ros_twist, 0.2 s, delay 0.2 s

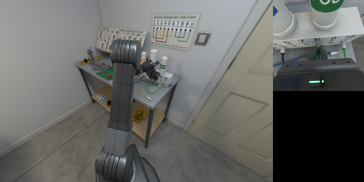R 542 -491 54, 28 -55 -79, -89 -46 0, 12. Camera -90 -34 512, 72 -30 -62, -38 -92 0

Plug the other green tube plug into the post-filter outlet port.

twist: {linear: {x: 0.004, y: -0.005, z: 0.000}, angular: {x: 0.00, y: 0.00, z: 0.00}}
gripper: {position: 0.000}
